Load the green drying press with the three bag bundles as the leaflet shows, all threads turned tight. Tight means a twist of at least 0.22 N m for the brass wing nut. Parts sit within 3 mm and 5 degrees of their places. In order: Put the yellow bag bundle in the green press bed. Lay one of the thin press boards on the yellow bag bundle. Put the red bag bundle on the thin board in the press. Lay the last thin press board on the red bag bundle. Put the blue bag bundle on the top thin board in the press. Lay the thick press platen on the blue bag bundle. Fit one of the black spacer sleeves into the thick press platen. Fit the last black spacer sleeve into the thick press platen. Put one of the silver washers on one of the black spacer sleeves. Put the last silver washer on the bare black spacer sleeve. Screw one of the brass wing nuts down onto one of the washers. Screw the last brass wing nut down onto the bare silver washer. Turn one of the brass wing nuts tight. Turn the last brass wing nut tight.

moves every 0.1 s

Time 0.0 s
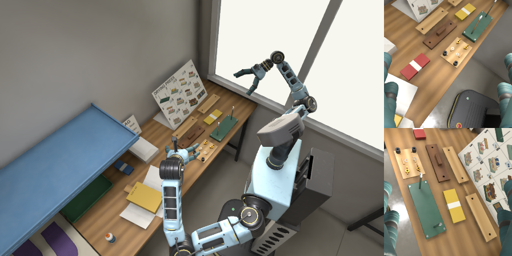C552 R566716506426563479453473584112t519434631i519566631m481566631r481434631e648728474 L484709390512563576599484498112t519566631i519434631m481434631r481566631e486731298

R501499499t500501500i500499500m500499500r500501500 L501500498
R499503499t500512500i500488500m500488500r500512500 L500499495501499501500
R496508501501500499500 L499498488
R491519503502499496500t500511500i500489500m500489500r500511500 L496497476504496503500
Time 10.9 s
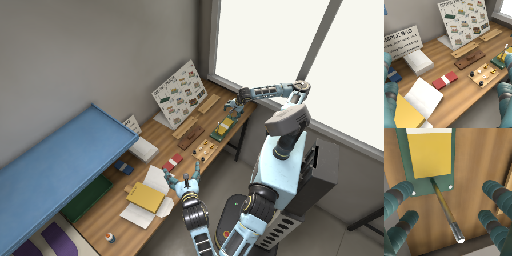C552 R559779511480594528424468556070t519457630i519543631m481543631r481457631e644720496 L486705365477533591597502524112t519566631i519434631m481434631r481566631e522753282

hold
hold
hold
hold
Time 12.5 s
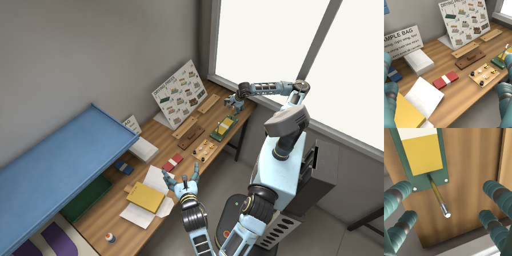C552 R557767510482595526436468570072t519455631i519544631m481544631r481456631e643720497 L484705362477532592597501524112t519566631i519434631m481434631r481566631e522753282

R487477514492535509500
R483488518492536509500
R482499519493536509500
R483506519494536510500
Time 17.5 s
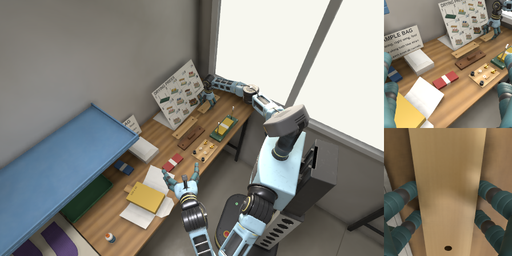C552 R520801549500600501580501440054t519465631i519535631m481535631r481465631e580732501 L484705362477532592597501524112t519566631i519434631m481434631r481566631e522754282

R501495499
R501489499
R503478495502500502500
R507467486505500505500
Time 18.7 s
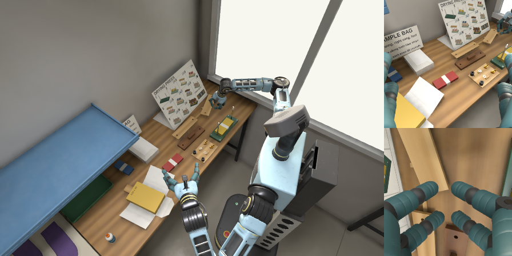C552 R532774522480595523577530443014t519482630i519512630m481512630r481487630e619722506 L485705362477532592597501524112t519566631i519434631m481434631r481566631e522753282

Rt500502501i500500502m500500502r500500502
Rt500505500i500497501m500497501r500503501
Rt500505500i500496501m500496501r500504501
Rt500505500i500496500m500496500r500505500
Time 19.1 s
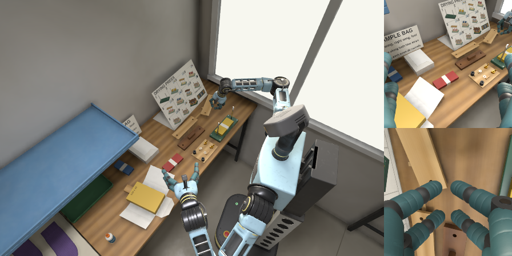C552 R532774522480596522577529443006t519487631i519510631m481510631r481489631e619722506 L484705362477532592597501524112t519566631i519434631m481434631r481566631e522753282

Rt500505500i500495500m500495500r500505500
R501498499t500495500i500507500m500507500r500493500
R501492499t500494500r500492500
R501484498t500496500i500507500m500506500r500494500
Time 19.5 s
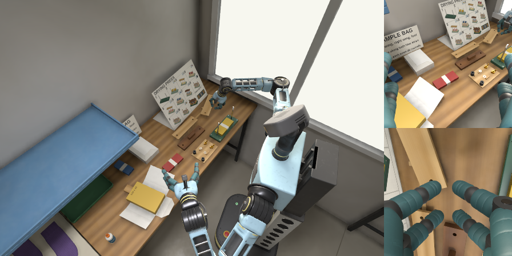C552 R532773521480596521577529443013t519485631i519514631m481514631r481486631e619722506 L484706362477532592597501524112t519566631i519434631m481434631r481566631e522754282

R505473490t500488500i500515500m500514500r500486500
R510465479t500477500i500524500m500524500r500476500
R518466463499500500500t500472500i500529500m500529500r500471500
R523472450
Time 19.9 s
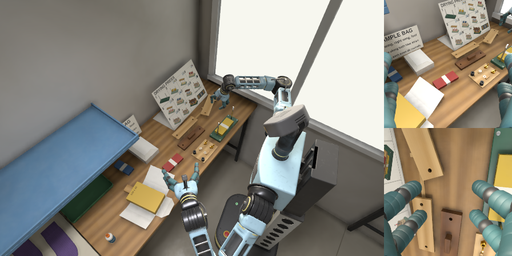C552 R535762513480596521577529443059t519461632i519537632m481537632r481463632e622721506 L484705362477532592597501524112t519566631i519434631m481434631r481566631e522754282

R526480443497500499500
R526487443496500498500i500505499
R521503455495500497500
R515523468494500495500
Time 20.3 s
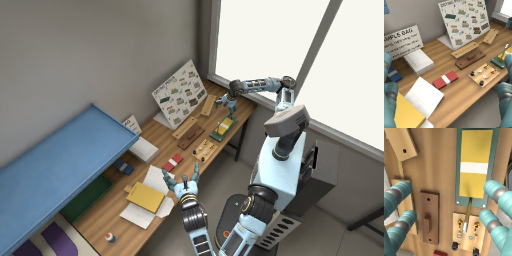C552 R543760496481597518577526442073t519455631i519545631m481545631r481455631e626720504 L485705362477532592597501524112t519566631i519434631m481434631r481566631e522753282

R508544483492500492500
R503558493489499489500
R501564498488500487500
R501562500488500488500
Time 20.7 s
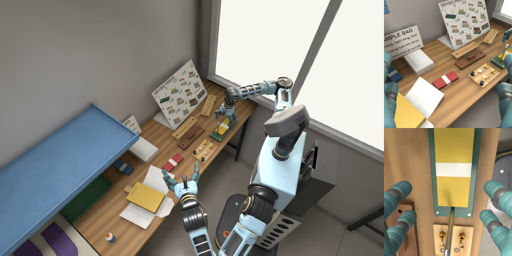C552 R544779493494600506580508440073t519455631i519545631m481545631r481455631e623722505 L484705362477533592597501524112t519566631i519434631m481434631r481566631e522753282

R501549500492500491500
R502534500
R502518499
hold
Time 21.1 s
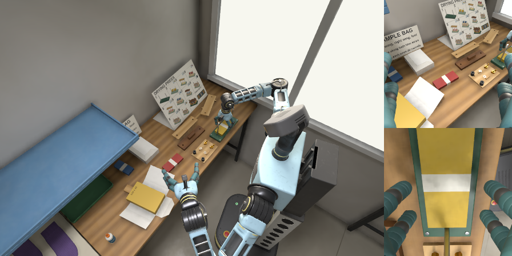C552 R545791493500600500580500440073t519455631i519545631m481545631r481455631e619725506 L484705362477532592597501524112t519566631i519434631m481434631r481566631e522753282

hold
hold
R500504500
R499508501499500501500
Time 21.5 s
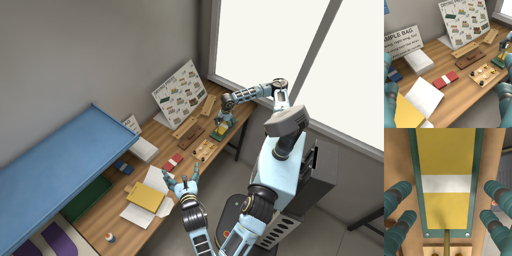C552 R545792493500600501580500440073t519455631i519545631m481545631r481455631e619725506 L484706362477532592597501524112t519566631i519434631m481434631r481566631e522754282

R499513501
R500515501t500505500i500495500m500496500r500504500
R500513500
R500510499i500495500m500496500
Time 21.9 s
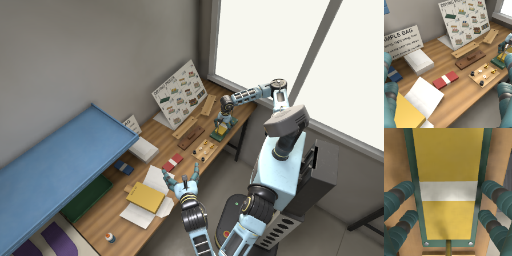C552 R544796493499600500580500440066t519459631i519541631m481542631r481458631e619726506 L484705362477532592597501524112t519566631i519434631m481434631r481566631e522753282

Rt500505500i500495500m500496500r500504500
R501502500t500505500i500495500m500496500r500504500
R501500500t500505500i500495500m500495500r500504500
Rt500505500i500495500m500495500r500504500
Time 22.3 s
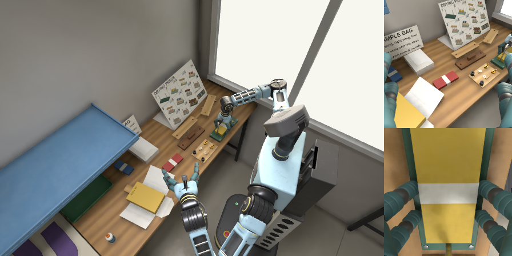C552 R544797493499600500580500440056t519464631i519537631m481538631r481462631e618726506 L484705362477532592597501524112t519566631i519434631m481434631r481566631e522753282

Rt500505500i500495500m500495500r500505500
Rt500500499i500500501m500495500
Rt500499500i500501500m500500499r500505500
Rt500501500i500499500m500499500r500501500
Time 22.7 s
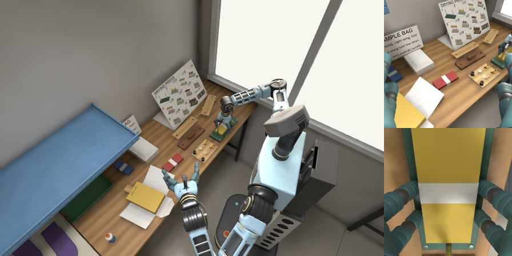C552 R544797493499600500580500440056t519464631i519537631m481536631r481465632e618726506 L484705362477532592597501524112t519566631i519434631m481434631r481566631e522753282

Rt500507500i500491499m500492499r500508499
Rt500512498i500483497m500483497r500516497
Rt500514497i500478496m500479496r500521495
hold
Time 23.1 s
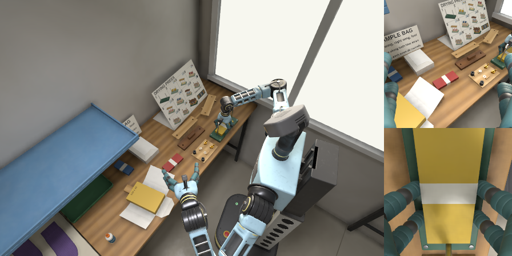C552 R544797493499600500580500440049t519468631i519534631m481533631r481468631e618726506 L484705362477532592597501524112t519566631i519434631m481434631r481566631e522753282

hold
hold
R501498500i500482496
R501496500
R502496501
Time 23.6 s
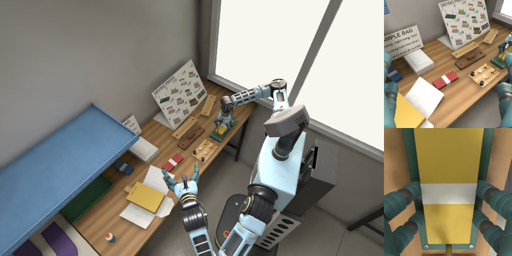C552 R544797493499600500580500440048t519469630i519533631m481533631r481469631e618726506 L484705362477532592597501524112t519566631i519434631m481434631r481566631e522753282

hold
R502500501
R502501501
R501502500
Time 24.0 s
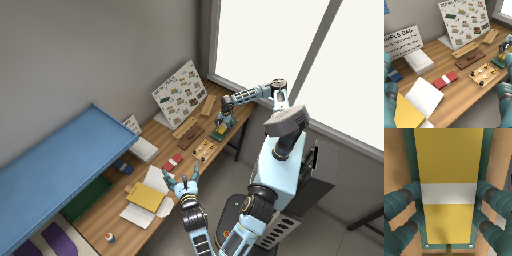C552 R545797494499600500580500440048t519469630i519533631m481533631r481469631e619726506 L484705362477532592597501524112t519566631i519434631m481434631r481566631e522753282

R501502500t500508499i500486498m500486498r500513498
Rt500503500i500495500m500495500r500504500
Rt500499500i500501500m500501500r500499500
Rt500497500i500503500m500503500r500497500
